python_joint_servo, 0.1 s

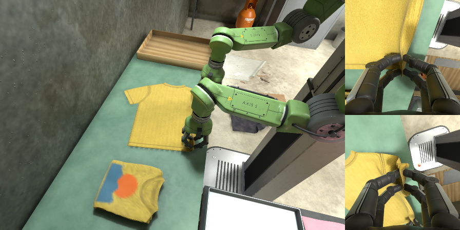R joints -29 -54 75 69 145 109 8, 310 -72 868, 0 0 -100, -97 25 0, 0, tips 18 -8 145, 18 8 144, -18 7 144, -18 -8 144. L joints -4 -43 48 86 36 -111 50, 324 181 832, 0 0 -100, -99 -16 0, 0, tips 18 7 145, 18 -9 144, -18 -9 145, -18 8 145. Torso joints 813. Base. Camera 343 601 1455, 11 -64 -76, -97 -25 7
right.servo_j([-0.501, -0.948, 1.309, 1.206, 2.529, 1.901, 0.143])
right.gripper.move(0.000)
right.move_thumb(0.018, -0.008, 0.145)
right.move_index(0.018, 0.008, 0.144)
right.move_middle(-0.018, 0.007, 0.144)
right.move_ring(-0.018, -0.008, 0.144)
left.servo_j([-0.069, -0.746, 0.843, 1.497, 0.629, -1.943, 0.864])
left.gripper.move(0.000)
left.move_thumb(0.018, 0.007, 0.145)
left.move_index(0.018, -0.009, 0.144)
left.move_middle(-0.018, -0.009, 0.145)
left.move_ring(-0.018, 0.008, 0.145)
torso.move(0.813)
base.move(0.000, 0.000, 0.000)

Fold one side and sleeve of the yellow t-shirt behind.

right.servo_j([-0.479, -0.919, 1.353, 1.163, 2.507, 1.946, 0.003])
right.move_thumb(0.018, 0.013, 0.133)
right.move_index(0.018, -0.020, 0.127)
right.move_middle(-0.018, -0.021, 0.127)
right.move_ring(-0.018, 0.020, 0.127)
left.servo_j([-0.064, -0.733, 0.851, 1.486, 0.637, -1.958, 0.867])
left.move_thumb(0.018, -0.014, 0.133)
left.move_index(0.018, 0.020, 0.127)
left.move_middle(-0.018, 0.021, 0.127)
left.move_ring(-0.018, -0.021, 0.127)
